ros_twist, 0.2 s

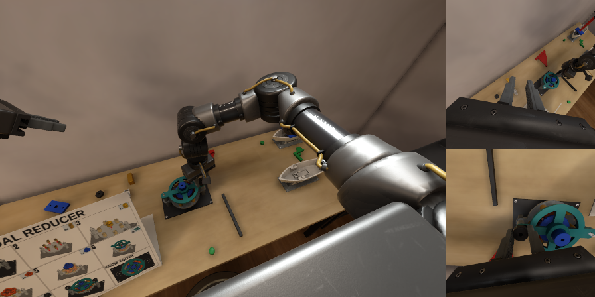R 494 -76 110, 0 0 -100, -28 96 -1, 28. L 598 252 415, 41 -49 -77, -77 -64 0, 23. Base. Camera 123 -27 714, 62 -23 -75, -35 -94 0

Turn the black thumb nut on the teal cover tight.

right_twist: {linear: {x: 0.000, y: 0.000, z: 0.000}, angular: {x: 0.00, y: 0.00, z: 1.70}}
right_gripper: {position: 0.043}
left_twist: {linear: {x: 0.000, y: 0.000, z: 0.000}, angular: {x: 0.00, y: 0.00, z: 0.00}}
left_gripper: {position: 0.023}
cmd_vel: {linear: {x: 0.000, y: 0.000}, angular: {z: 0.00}}
